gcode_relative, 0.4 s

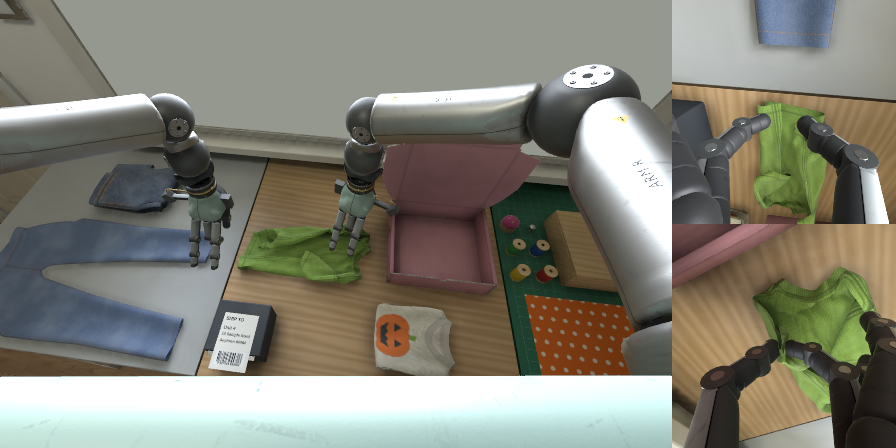R 539 -48 100, -4 2 -100, -90 43 5, 1, tips 0 -11 144, 23 78 145, 0 7 144, -23 84 143. L 514 278 112, -8 2 -100, 99 -15 -8, 25, tips 0 22 145, 23 -103 129, 0 -21 146, -23 -101 130. Base. Head 0 57. Camera 126 1 749, 54 0 -84, 0 -100 0

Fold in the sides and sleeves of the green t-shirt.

T1 G91 G1 X-14.9 Y5.2 Z6.7 A0.0 B0.0 C0.0 S0.0
T2 G91 G1 X0.0 Y0.0 Z0.0 A0.0 B0.0 C0.0 S25.8
